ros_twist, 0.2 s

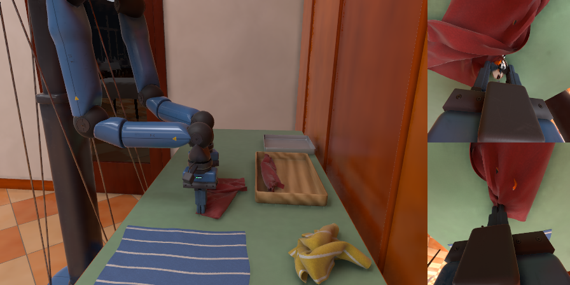R 422 -227 14, 1 0 -100, 100 -1 1, 2. L 406 -68 14, 1 0 -100, -91 -40 0, 38. Base. Camera 568 -1043 468, -12 95 -29, 99 13 -1

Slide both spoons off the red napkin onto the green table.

right_twist: {linear: {x: 0.000, y: -0.005, z: 0.000}, angular: {x: 0.01, y: 0.01, z: 0.00}}
right_gripper: {position: 0.000}
left_twist: {linear: {x: 0.000, y: 0.000, z: 0.000}, angular: {x: 0.00, y: 0.00, z: 0.00}}
left_gripper: {position: 0.031}
cmd_vel: {linear: {x: 0.000, y: 0.000}, angular: {z: 0.00}}
